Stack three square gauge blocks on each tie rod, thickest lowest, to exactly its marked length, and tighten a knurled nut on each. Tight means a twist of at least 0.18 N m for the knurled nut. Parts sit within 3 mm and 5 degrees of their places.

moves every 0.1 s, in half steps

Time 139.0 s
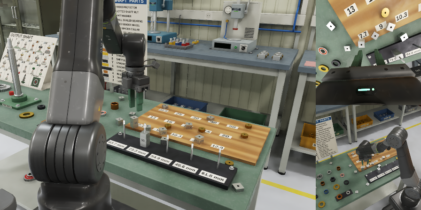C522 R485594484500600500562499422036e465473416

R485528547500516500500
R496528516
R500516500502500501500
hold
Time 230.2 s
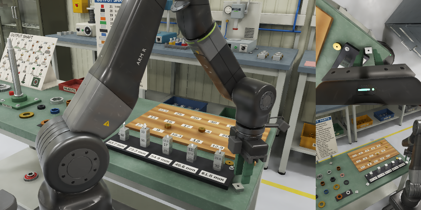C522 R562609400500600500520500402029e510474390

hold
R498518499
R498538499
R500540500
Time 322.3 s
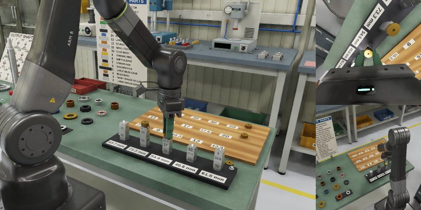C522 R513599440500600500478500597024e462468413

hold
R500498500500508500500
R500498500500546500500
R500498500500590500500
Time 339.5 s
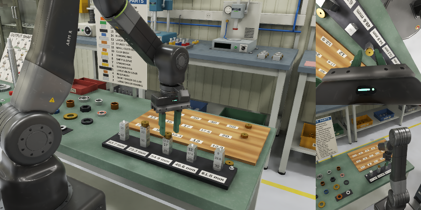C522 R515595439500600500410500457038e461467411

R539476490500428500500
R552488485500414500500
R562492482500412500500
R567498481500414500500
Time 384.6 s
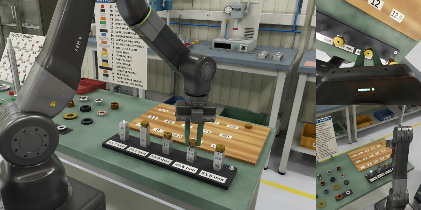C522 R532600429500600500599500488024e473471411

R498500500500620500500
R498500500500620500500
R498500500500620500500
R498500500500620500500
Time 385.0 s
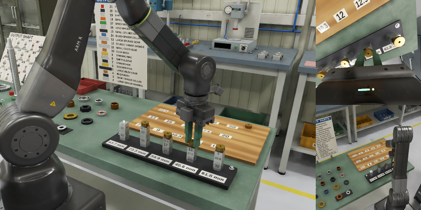C522 R532600429500600500553500415024e473471411

R498500500500620500500
R498500500500622500500
R498500500500622500500
R498500500500620500500
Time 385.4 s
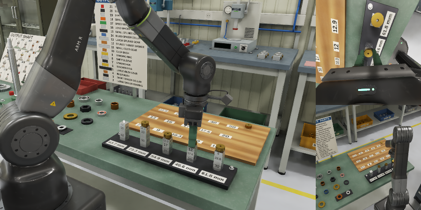C522 R532600429500600500467500406024e473471411

R500500500500620500500
R500500500500620500500
R500500500500620500500
R500500500500622500500
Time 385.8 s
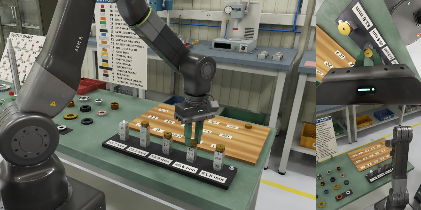C522 R532600429500600500410500455024e473472411

R500500500500622500500
R500500500500620500500
R500500500500620500500
R500500500500612500500
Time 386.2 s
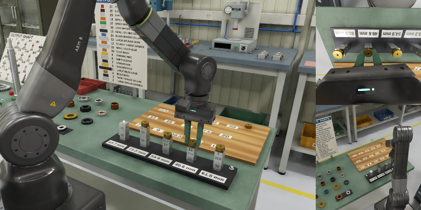C522 R532600429500600500414500551024e474472411

R498500500500572500500
hold
R498500500500504500500
hold
hold
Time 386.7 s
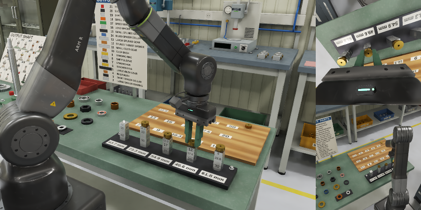C522 R532600429500600500427500568024e474472411

R498500500500500500514
R498500500500500500509
hold
hold
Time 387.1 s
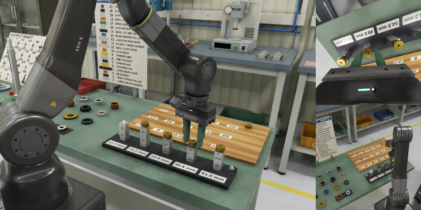C522 R532600429500600500427500568033e474472411

hold
hold
R500498498500492500500
R500498498500452500500
R498498499500410500500
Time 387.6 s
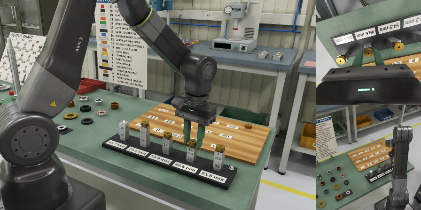C522 R532600429499600500418500557033e474472411

R498498499500390500500
R498498500502388500500
R498498500502386500500
R498500499500386500500
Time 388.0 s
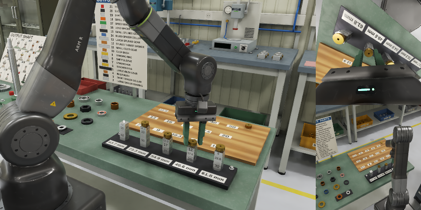C522 R532600429500600500402500479033e473472411

R498500499500386500500
R498498500500386500500
R498498500500386500500
R498498499500386500500
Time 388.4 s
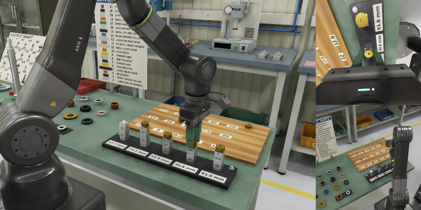C522 R532600429500600500451500413033e473472411

R498498499500386500500
R498498499500386500500
R498500500500386500500
R498500500500386500500
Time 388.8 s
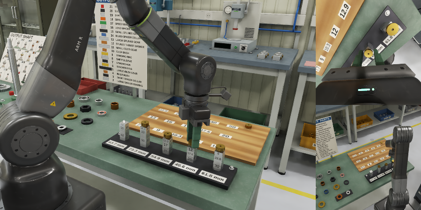C522 R532600429500600500533500406033e473472411

R498498500500384500500
R500498498500384500500
R500498498500386500500
R498498499500386500500
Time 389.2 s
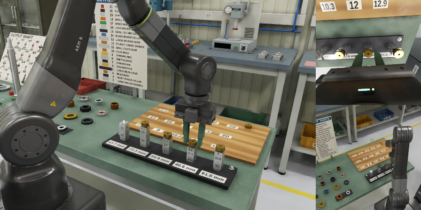C522 R532600429500600500593500462033e473472411

R498498500500386500500
R498500500500386500500
R498500499500386500500
R498498499500386500500
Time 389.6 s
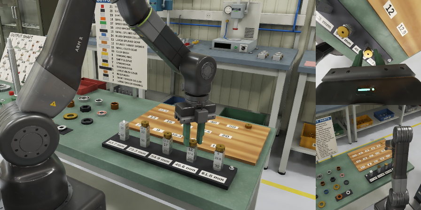C522 R532600429500600500590500544033e473472411

R498498499502386500500
R498498500502386500500
R498498500500386500500
R498498500500394500468
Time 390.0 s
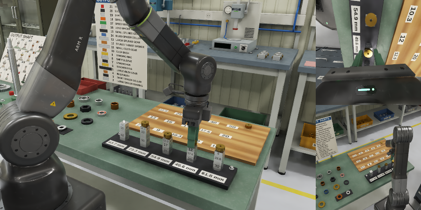C522 R532600429500600500526500596033e473472411

R498500499500432500500
hold
hold
R498498500
hold
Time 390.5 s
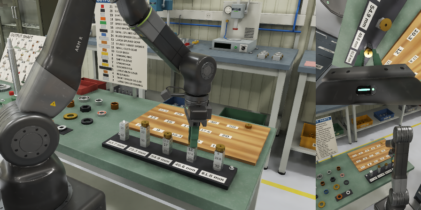C522 R532600429500600500497500600024e473472411

R498498500500508500500
R498498500500546500500
R498498500500590498500
R498498500500610498500
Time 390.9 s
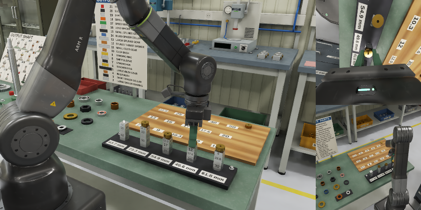C522 R532600429500600500530500595024e473472411

R498498500500614500500
R498498500500614500500
R498498500500614500500
R498498500500614500500
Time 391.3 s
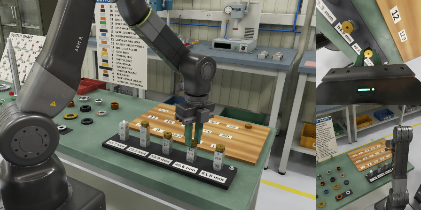C522 R532600429500600500591500541024e473472411

R498498500500614500500
R498498500500614500500
R498498500500616500500
R498498500500616500500
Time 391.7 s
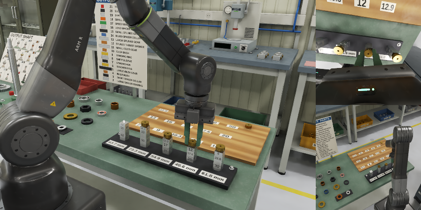C522 R532600429500600500591500459024e473472411

R498498500500614500500
R498498500500614500500
R498498500500614500500
R498498500500614500500
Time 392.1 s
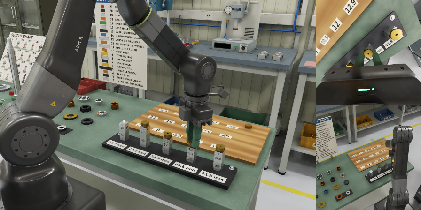C522 R532600429500600500530500405024e473472411

R498498500500614500500
R498498500500614500500
R498498500500614500500
R498498500500614500500
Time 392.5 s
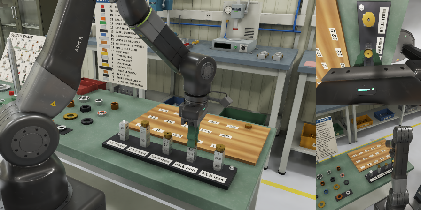C522 R532600429500600500449500414024e473472411

R498498500500616500500
R498498500500616500500
R498498500500614500500
R498498500500614500500
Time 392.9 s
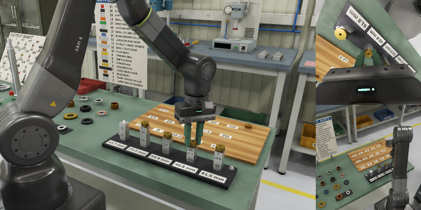C522 R532600429500600500402500482024e473472411

R498498500500614500500
R498498500500614500500
R498498500500606500500
R498498500500568500500
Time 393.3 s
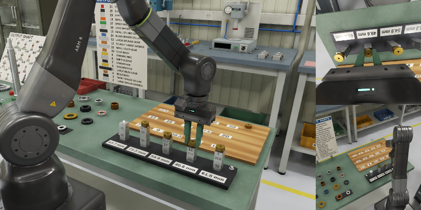C522 R532600429500600500420500560024e473472411

R498498500500526500500
hold
hold
R498498500500500500515
R498498500500500500509
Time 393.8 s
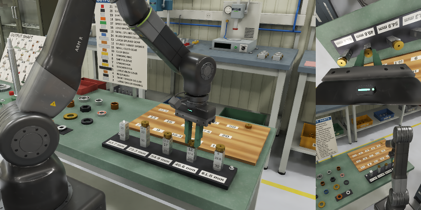C522 R532600429500600500427500569024e473472411

hold
hold
R498498500500492500500
R498500499500452500500
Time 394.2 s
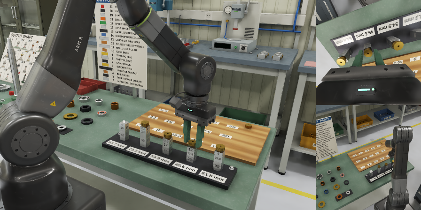C522 R532600429500600500423500564033e473472411

R498500499500410500500
R498498499500390500500
R500498500500386500500
R500498500500386500500
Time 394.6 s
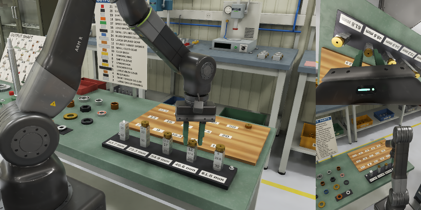C522 R532600429500600500401500489033e473472411

R498500499500386500500
R498498499500386500500
R498498499500386500500
R498498500500386500500
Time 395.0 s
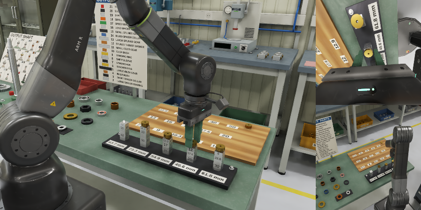C522 R532600429500600500442500418033e473472411

R498500500500386500500
R498500500500386500500
R498498499500386500500
R498498499500386500500
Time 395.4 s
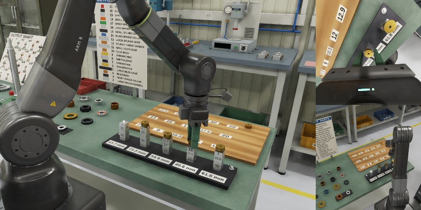C522 R532600429500600500523500403033e473472411

R500498498500386500500
R500500500500386500500
R498498500500386500500
R498498500500386500500
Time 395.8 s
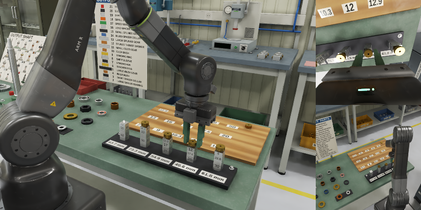C522 R532600429500600500588500452033e473472411

R498498499500386500500
R498500499500386500500
R498500499500386500500
R498498500500386500500
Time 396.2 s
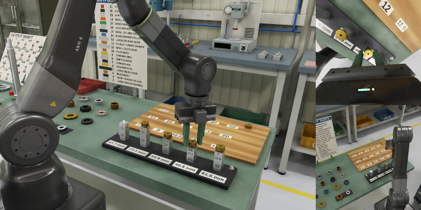C522 R532600429499600500594500534033e474472411

R498498500500386500500
R498498499500386500500
R498500499502386500500
R498498500502384500500
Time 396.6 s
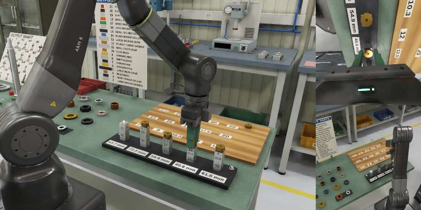C522 R532600429499600500537500593033e474472411

R498498500500392498468
R500498498500432498500
hold
hold
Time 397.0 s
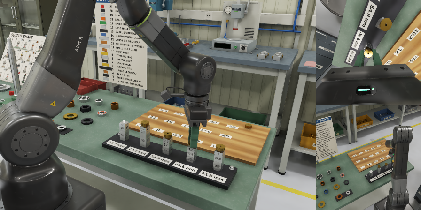C522 R532600429500600500497500600024e473472411

R498498500500500500500
hold
R498498500500508500500
R498498500500548500500
R498500500500590500500
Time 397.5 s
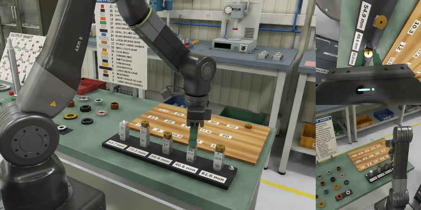C522 R532600429500600500520500598024e473472411

R498498500500610500500
R498498500500614500500
R498498500500614500500
R498498500500614500500
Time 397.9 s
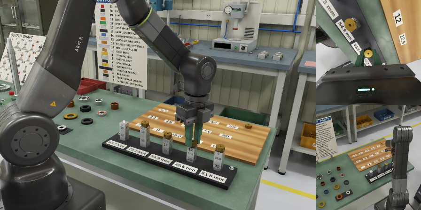C522 R532600429500600500581500559024e473472411

R498500500500614500500
R498500500500614500500
R498498500500614500500
R498498500500614500500
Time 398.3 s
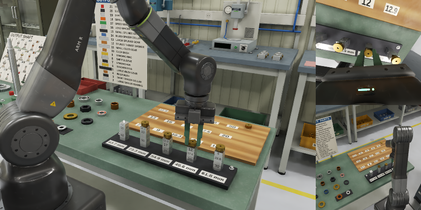C522 R532600429500600500595500469024e474472411

R498498500500614500500
R498498500500614500500
R498500500500614500500
R498500500500614500500
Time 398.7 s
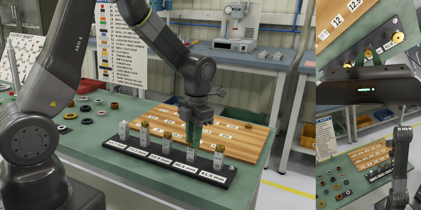C522 R532600429500600500540500408024e473472411

R498498500500616500500
R498498500500616500500
R498498500500614500500
R498498500500614500500
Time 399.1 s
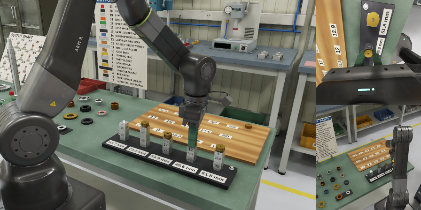C522 R532600429500600500458500409024e473472411

R498500500500614500500
R498500500500614500500
R498498500500614500500
R498498500500614500500
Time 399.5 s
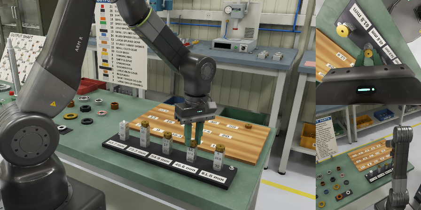C522 R532600429500600500404500472024e473472411

R498498500500614500500
R498498500500614500500
R498500500500614500500
R498500500500608500500
